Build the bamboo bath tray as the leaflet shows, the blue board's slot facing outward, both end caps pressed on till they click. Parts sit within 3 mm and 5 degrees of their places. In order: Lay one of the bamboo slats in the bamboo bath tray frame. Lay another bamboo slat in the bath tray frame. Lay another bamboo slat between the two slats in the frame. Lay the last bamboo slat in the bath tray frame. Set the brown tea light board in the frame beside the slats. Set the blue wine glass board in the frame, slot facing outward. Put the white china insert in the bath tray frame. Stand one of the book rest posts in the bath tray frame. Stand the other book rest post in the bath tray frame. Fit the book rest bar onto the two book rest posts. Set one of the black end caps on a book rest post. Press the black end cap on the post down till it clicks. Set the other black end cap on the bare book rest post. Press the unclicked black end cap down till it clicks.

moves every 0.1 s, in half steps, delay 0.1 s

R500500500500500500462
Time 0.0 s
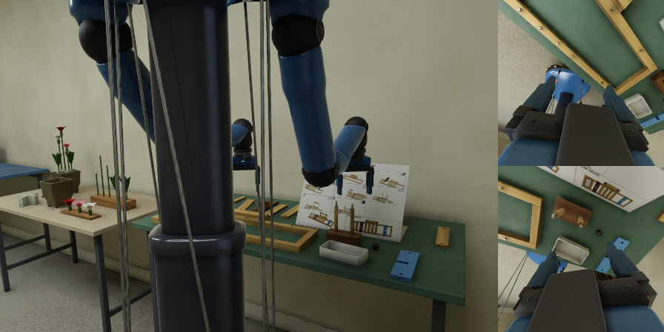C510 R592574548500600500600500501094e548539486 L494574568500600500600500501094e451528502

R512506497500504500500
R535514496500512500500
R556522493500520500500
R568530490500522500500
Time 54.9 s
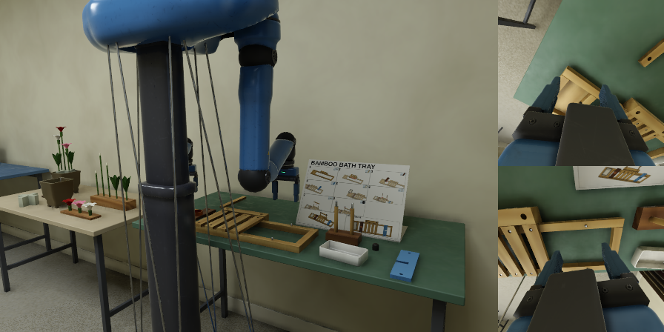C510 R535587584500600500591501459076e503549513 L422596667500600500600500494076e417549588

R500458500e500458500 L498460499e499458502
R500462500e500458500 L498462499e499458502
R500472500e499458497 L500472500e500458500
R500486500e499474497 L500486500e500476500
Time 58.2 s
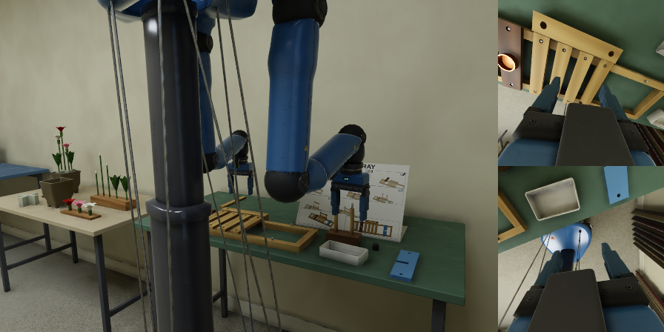C510 R572577496500600500574500433076e520536437 L490587609500600500593500464076e461537535

R528516502500498500500
R557534511500494500500
R574544516500492500500
R584548520500492500500
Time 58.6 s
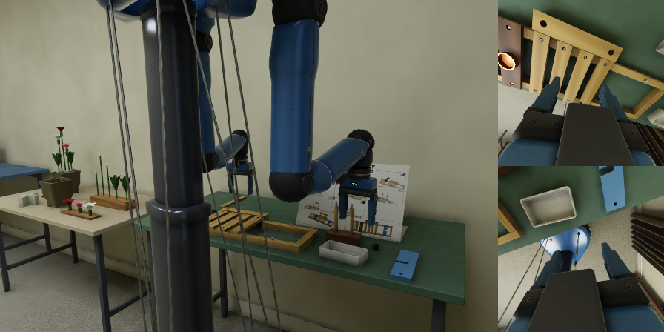C510 R580582497499600500576501435076e523537441 L490586609500600500593500464076e461537535

R588552520500492498500
R586552518500490498500
R585552516500490498500
R585552516500492498500
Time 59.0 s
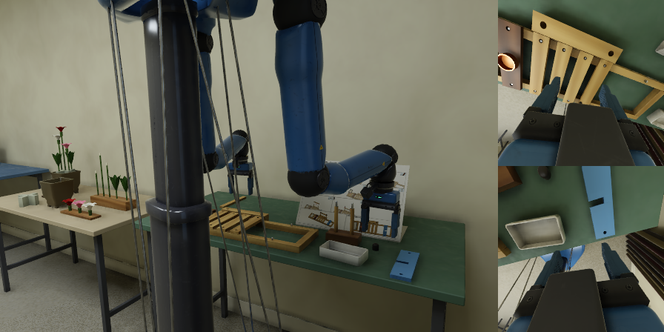C510 R599594501499600500580501440076e534537451 L490586609500600500593500464076e461537535

R580552517500492498500
R574550516500492498500
R561546514498494498500
R543538509498496498500
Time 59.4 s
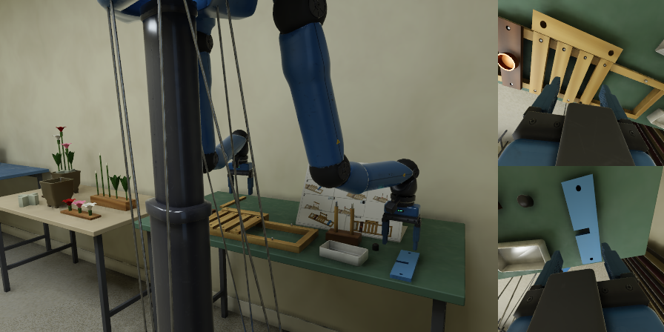C510 R616605504499600500584501445076e549534460 L490586609500600500593500464076e461537535

R521520505
hold
R498500500
hold
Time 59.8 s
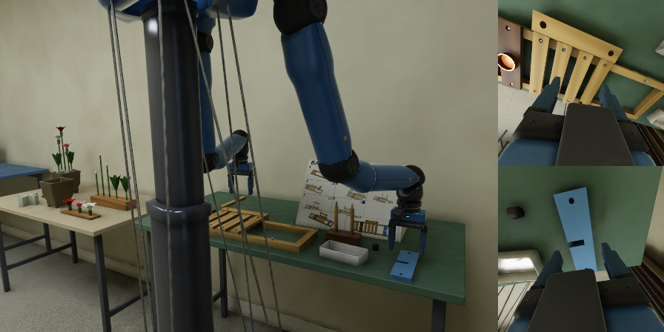C510 R620609505500600500584500446076e555532464 L490586609500600500593500464076e461537535

R500504500502498500500
R502522502
R502540502
R502544502
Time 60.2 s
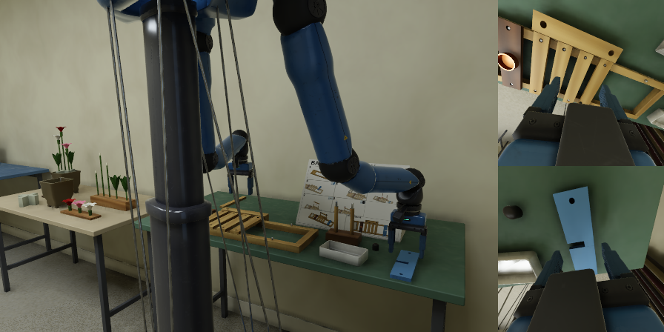C510 R620613506500600500585500447076e555531464 L490586609500600500593500464076e461537535

R502540502
R500532500
R498522500
R498510500
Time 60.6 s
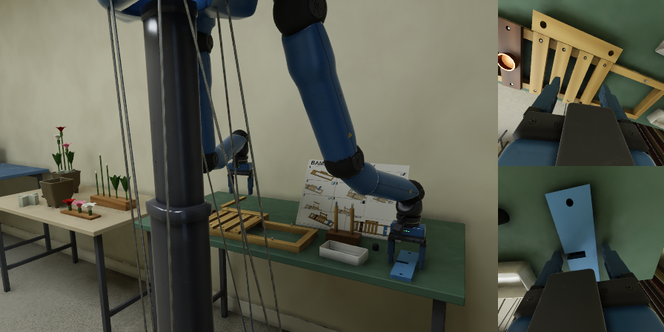C510 R620621506500600500585500447076e559530466 L490586609500600500593500464076e461537535

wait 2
R500500498500500500460
R500500498500500500460
R500500500500500500460
hold
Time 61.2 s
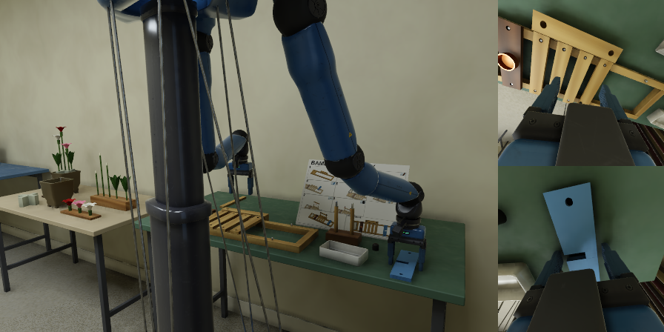C510 R620622506500600500585500447076e559529466 L490586609500600500593500464076e461537535

R498500500500500500460
R500500500500500500490
R500496500500498500490
R496478501500492500490
